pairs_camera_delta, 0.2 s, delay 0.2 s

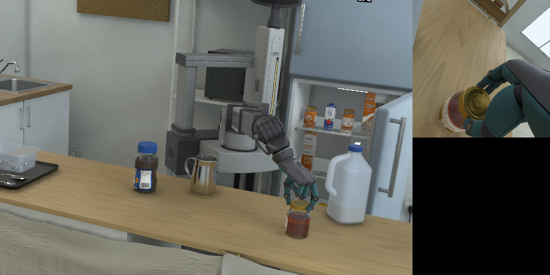R 272 191 1608, -7 97 25, 84 19 -51, 50, tips 16 15 122, 24 81 123, 6 79 123, -8 29 65, -17 31 57. Camera 670, 8 -96 -25

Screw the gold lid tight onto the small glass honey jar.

position x=-1 y=+9 z=+3 rotation rx=-2.1 ry=+30.5 rz=+8.3 grip=-15 thumb thumb_x=+3 thumb_y=+39 thumb_z=-14 index index_x=-3 index_y=-23 index_z=-3 middle middle_x=+0 middle_y=-23 middle_z=-7 ring ring_x=+0 ring_y=+0 ring_z=-2 little little_x=+1 little_y=+0 little_z=+1
